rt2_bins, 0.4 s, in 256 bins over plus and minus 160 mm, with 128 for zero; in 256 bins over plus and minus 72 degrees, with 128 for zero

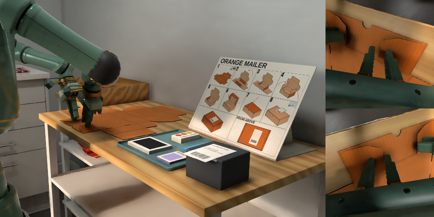R 396 9 28, 0 42 -91, 0 91 42, 20. L 397 120 29, 0 -43 -91, 0 91 -43, 20. Base. Camera -161 -1230 375, 58 79 -22, 80 -59 0

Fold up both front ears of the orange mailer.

0 163 117 166 118 126 124 208 162 140 166 138 126 132 209 128 128 128
